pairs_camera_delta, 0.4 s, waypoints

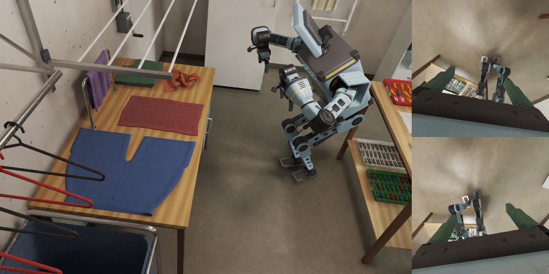R 371 -459 2094, 13 69 72, -22 -68 70, 110. L 454 -194 1828, 14 69 71, -23 -68 70, 110. Base. Camera 1994, 6 -72 -69

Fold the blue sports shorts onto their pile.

R: position x=-1 y=+1 z=+1 rotation rx=-0.4 ry=+0.0 rz=-0.1 | L: position x=+0 y=-1 z=+0 rotation rx=+0.3 ry=-0.1 rz=+0.2 | base forward=+29 left=+44 turn_left=-1.2
